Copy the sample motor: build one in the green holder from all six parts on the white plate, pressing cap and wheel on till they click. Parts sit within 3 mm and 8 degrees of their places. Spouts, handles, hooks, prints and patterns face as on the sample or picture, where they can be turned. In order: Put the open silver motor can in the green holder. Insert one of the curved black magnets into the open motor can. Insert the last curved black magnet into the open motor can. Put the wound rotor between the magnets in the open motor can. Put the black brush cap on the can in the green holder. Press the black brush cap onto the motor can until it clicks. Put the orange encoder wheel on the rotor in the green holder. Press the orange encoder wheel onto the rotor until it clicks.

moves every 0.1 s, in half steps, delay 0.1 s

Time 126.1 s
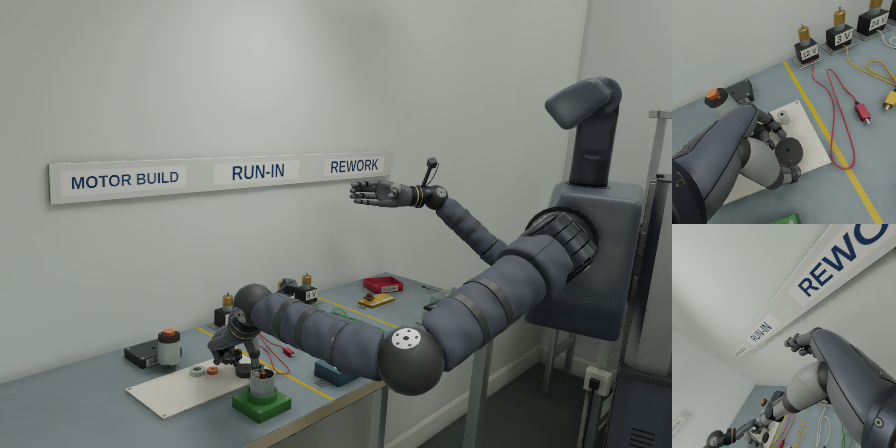C511 R528553632445501417417491555096t515488623i521606624m504606625r487607622l472604602e636605640 L462629514520595524576501435027t515482625i515425625m506456574r490460566l479461559e532584436

Lt500496500i500505500
Lt500497499i500504499r500499500
Lt501492499i501508499m500500498r500500497l500500498
Lt500488498i501512498m500500497l501500497
Li501512498m500500497r500500497
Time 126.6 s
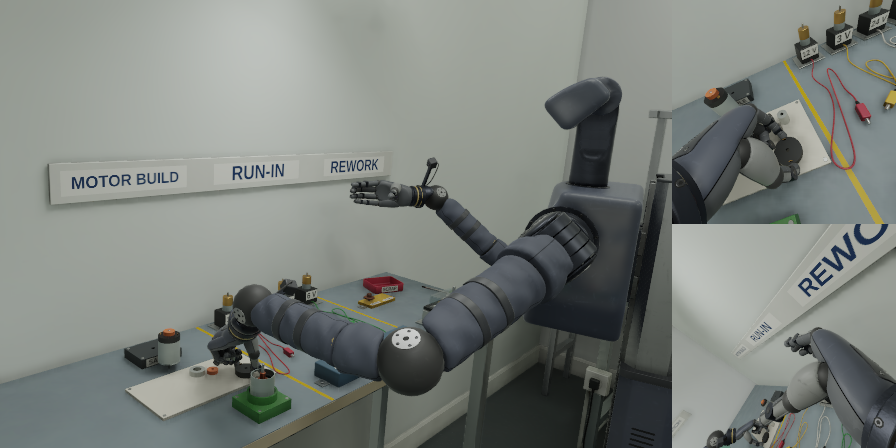C511 R528554632445501417417491555096t515488623i521606624m504606625r487607622l472604602e636605640 L462629514520595524576501435024t515481624i515427625m506456572r490460564l479461558e532584436

L502496499t501486498i501513498m500500497r500500497l501499497
L502480496500496500500m500500497r500500497
L504464491500490500500m500500497r500500497l500500498
L508460481500474500500i501514497m500500497r500500497l500500498
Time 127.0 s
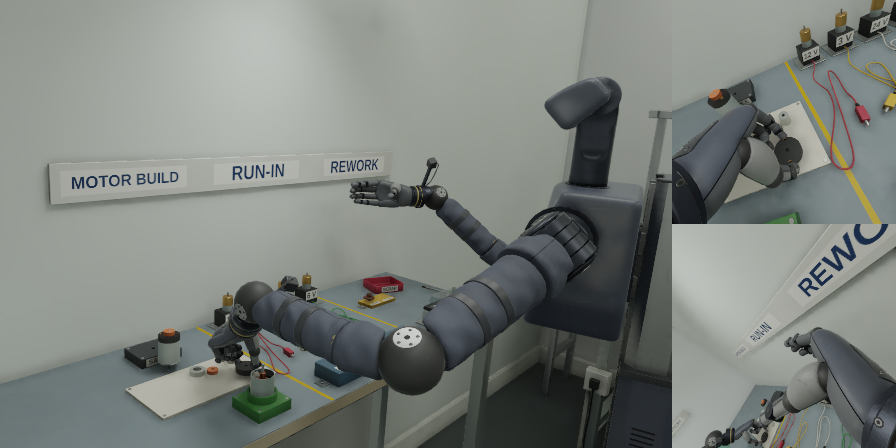C511 R528554632445501417417491555096t515488623i521606624m504606625r487607622l472604602e636605640 L462625513519595525578501438024t515480624i515427626m506456568r490460561l479460555e533582434

L512464474500456500500
L518464468500444500500m500500497r500499497l500499498
L520464463500438500500
L521466462500436500500
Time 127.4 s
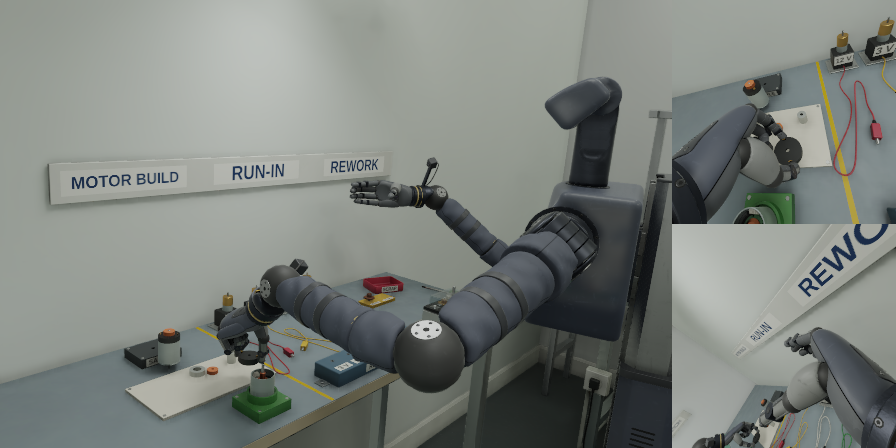C511 R528553632445501417417491555096t515488623i521606624m504606625r487607622l472604602e636605640 L465617506508595530596501472024t515480625i514427625m506456565r490459558l479459552e538575424

L521468462500436500500m500499498r499499499l500499499
L520468460502436499500
L519472458501434497500
L521474457499434498500r500499499l500500499e497492499
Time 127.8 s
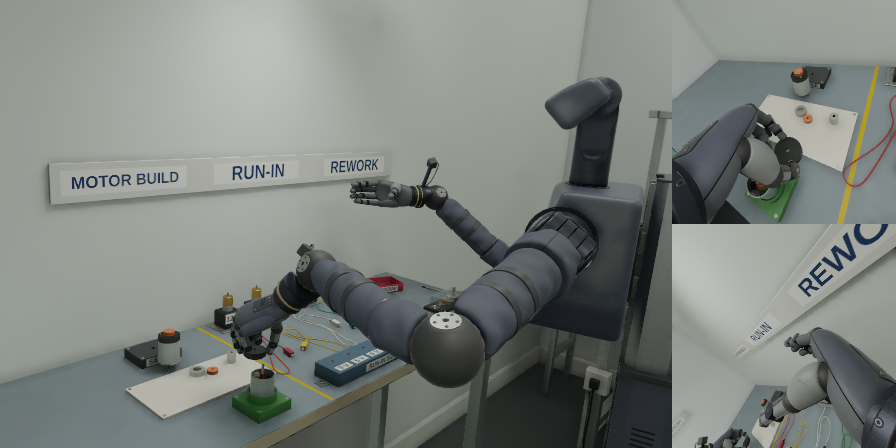C511 R528553632445501417417491555096t515488623i521606624m504606625r487607622l472604602e636605640 L469610497493595530598501521024t515480625i514427625m506455563r490458557l478458551e541571419

L521476457500436500500
L521478457500436500500
L522484459501438497500
L515498467501450497500
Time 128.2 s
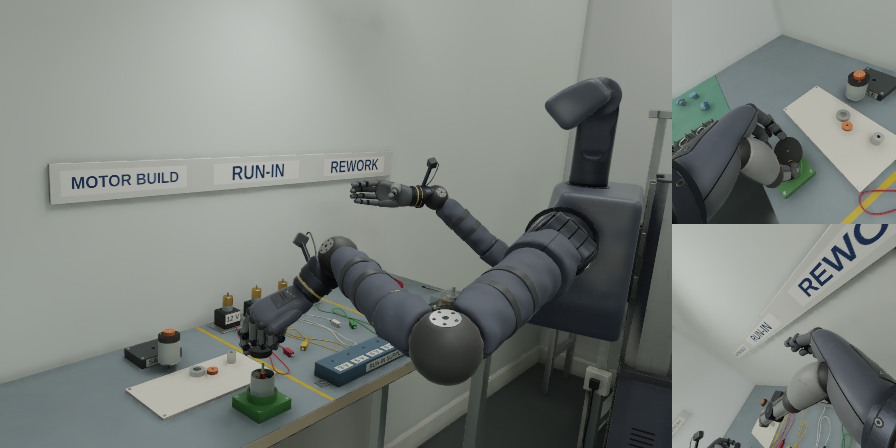C511 R528553632445501417417491555096t515488623i521606624m504606625r487607622l472604602e636605640 L473605488479595524577501563024t515480625i514427625m506455563r490458556l478458551e540571421

L511512479499464498500
L506512490498480497500
hold
L500500500
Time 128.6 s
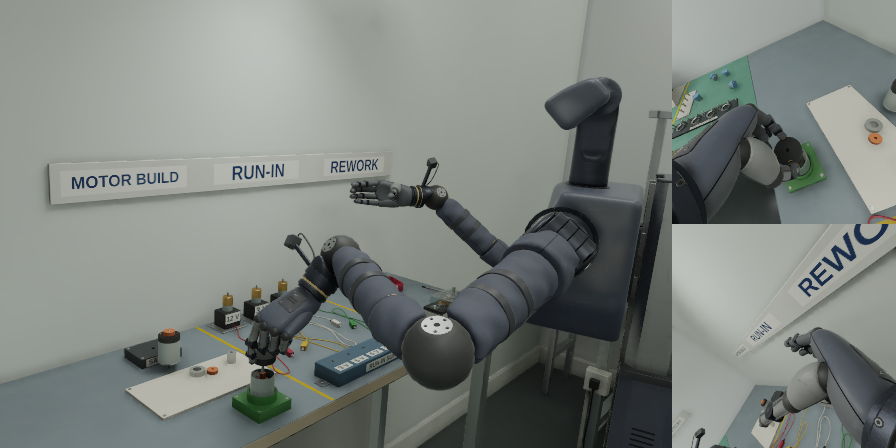C511 R528554632445501417417491555096t515488623i521606624m504606625r487607622l472604602e636605640 L475607485476595520565501576024t515480625i514427625m506455563r490458556l478458551e538574423

Lt500487497r500499500
L501502502500500500500
L501504502500498500500
L501506502500496500500
